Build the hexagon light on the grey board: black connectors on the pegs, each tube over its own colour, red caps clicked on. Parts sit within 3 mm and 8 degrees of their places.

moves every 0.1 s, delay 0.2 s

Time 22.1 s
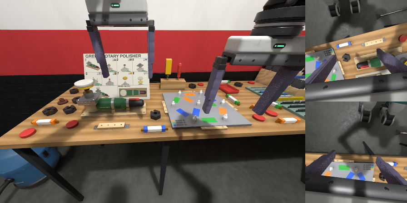C533 R553539307500600500400500504128e607485256 L479522329500600500400500504128e434473272 E503533

hold
R500498500 L500498500
R500494500e500494500 L500494500e500494500
R500489500e500488500 L500489500e500487500
R500484500e500483500 L500484500e500482500
R500479500e500480500 L500479500e500481500
R500474500e499478500 L500474500e502480501
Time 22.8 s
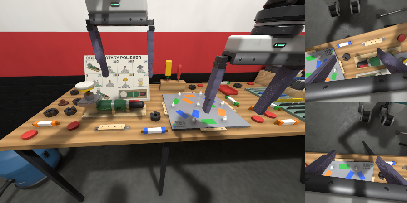C533 R553538307500600500400500504128e607485256 L479521329500600500400500504128e435473272 E503533

R500475500e499479500 L500475500e502480500
R500479500e500480500 L500479500e501480500
R500481500e500480500 L500481500e500480500
R500482500e500480500 L500482500e499480500
R500481500e500480500 L500481500e499480500
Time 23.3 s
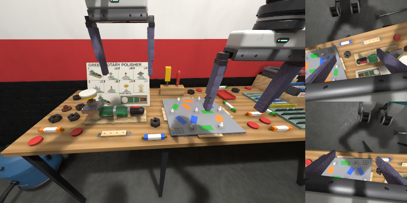C533 R553537307500600500400500504128e606486256 L479520329500600500400500504128e435474272 E503533

R500480500e500480500 L500480500e500480500
R500479500e500480500 L500479500e500480500
R500479500e500480500 L500479500e500480500
R500482500e500480500 L500482500e499480500
R500481500e500480500 L500481500e500480500
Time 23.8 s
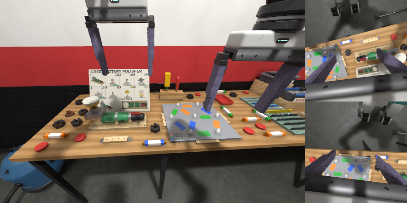C533 R553537307500600500400500504128e606486256 L479520329500600500400500504128e435474272 E503533

R500481500e500481500 L500480500e500480500
R500481500e500481500 L500481500e500480500
R500481500e500481500 L500481500e500480500
R500480500e500480500 L500480500e500480500
R500482500e501481500 L500482500e499480500
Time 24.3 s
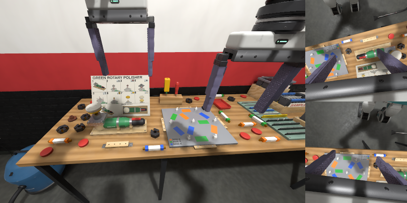C533 R553537307500600500400500504128e606486256 L479520329500600500400500504128e435474272 E503533

R500486500e501482500 L500486500e497480500
R500491500e501487500 L500491500e498486500
hold
hold
hold
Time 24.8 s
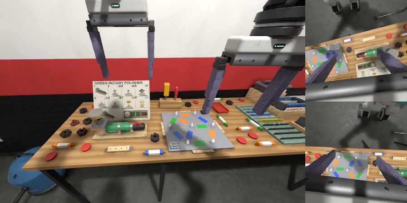C533 R553539307500600500400500504128e607485257 L479522329500600500400500504128e434473272 E503533

hold
hold
E490501
E464502
E433503
E410505
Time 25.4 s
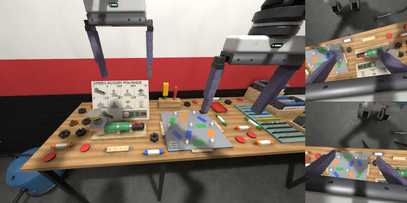C533 R551538308500600500400500502128e606485259 L477521329500600500400500501128e433473270 E501533

E407505
E425504
hold
hold
hold
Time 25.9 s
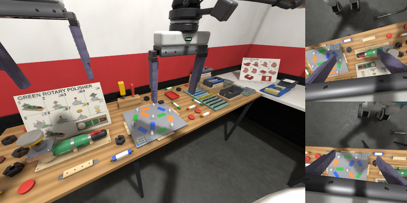C534 R513538323500600500408500460128e584484301 L437521311500600500409500460128e422472239 E477534

hold
hold
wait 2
R510509505500506500460
R520518510500512500460
R527524513500515500460
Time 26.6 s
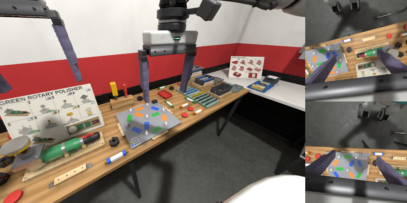C534 R510538324500600500410500457128e581484305 L434521308500600500410500456128e422472236 E474534

R529526515500517500460
R529527515500518500473e525516497
R530527514500518500500e524521499
R530526514500517500500e524527501
R530527515500517500500
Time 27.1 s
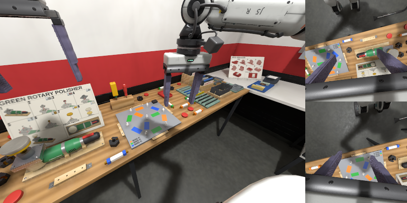C534 R525553332500600500401500487086e593493305 L434521308500600500410500456128e422472236 E474534

R530527515500518499500
R530527514500518499500e519526497
R530526515501518499500e519528496
R530526515501518500500
R529527515500517500500
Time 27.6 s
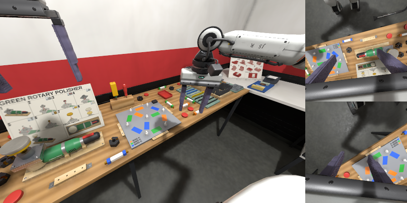C534 R540566339500600499402500518074e606508304 L434521308500600500410500456128e422472236 E474534

R529527515500517499500
R529526515500517499500e512525494
R528525514501517500500
R523520511501514500500
R516513508500509500500
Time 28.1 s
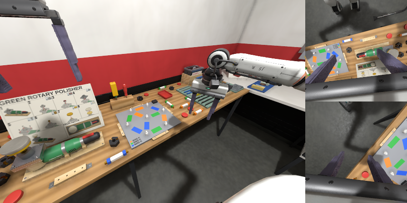C534 R557581347500600499413500550074e614521300 L434521308500600500410500456128e422472236 E474534

R508507504500504499500
hold
hold
hold
hold
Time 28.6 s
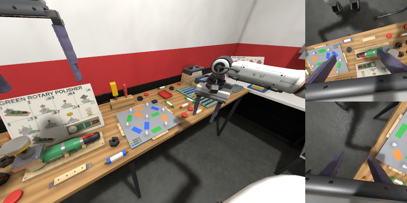C534 R564588351500600500422500563074e617526298 L434521308500600500410500456128e422472236 E474534

hold
B501500505
B504500513
B507500521
R498500501 B510500530
B512501538
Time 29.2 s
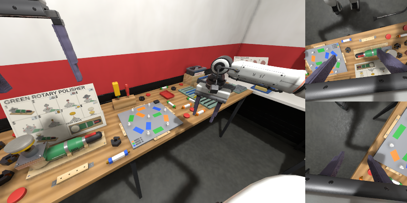C534 R564588351500600500422500563074e617526297 L434521308500600500410500456128e422472237 E474534

L499500500 B515501546
R499500500 L498500499 B517501553
B519501559
B520501565
B522501570
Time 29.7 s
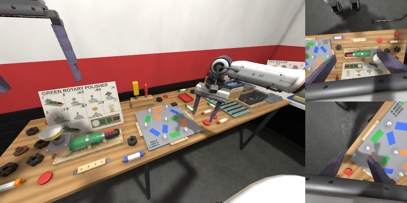C534 R564588351500600500422500563074e619526295 L434521308500600500410500456128e423472237 E474534

R499500500 B523501573
B524502576
B525502578
B525502579
B525502579
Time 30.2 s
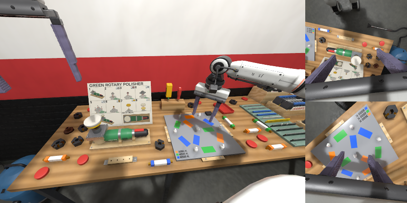C534 R563588351500600500422501563074e619525294 L434521308500600500410500456128e423472237 E474534

L500500499 B524502579
B524502576
B523501573
B522501569
B520501564
